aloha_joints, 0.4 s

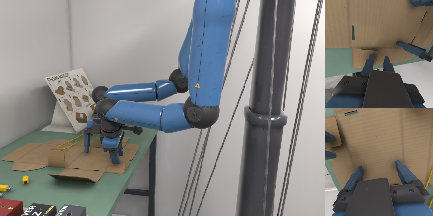R joints -15 11 75 9 -83 -77, 481 -72 17, 0 17 -99, 100 1 0, 94. L joints -21 -5 93 23 -80 18, 381 9 34, 1 -42 -91, 0 -91 42, 30. Torso joints 824. Base. Camera 73 984 478, 14 -96 -24, -99 -15 3
[-0.362, -0.083, 1.623, 0.405, -1.392, 0.321, 0.32, -0.257, 0.187, 1.304, 0.164, -1.452, -1.337, 1.00, 0.824, 0.000, 0.000, 0.000]

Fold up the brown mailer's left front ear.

[-0.356, -0.090, 1.646, 0.367, -1.401, 0.326, 0.33, -0.254, 0.192, 1.259, 0.174, -1.414, -1.343, 1.00, 0.823, 0.000, 0.000, 0.000]
